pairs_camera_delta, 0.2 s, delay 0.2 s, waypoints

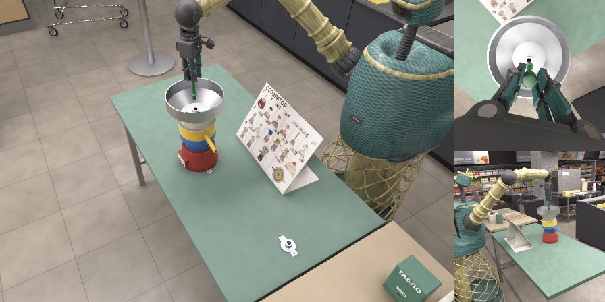R -128 -288 1322, 0 71 71, -37 66 -66, 24. Base. Camera 1192, 0 -70 -71

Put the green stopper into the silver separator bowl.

position x=+0 y=+12 z=+12 rotation rx=-0.3 ry=+0.1 rz=+0.0 grip=-14
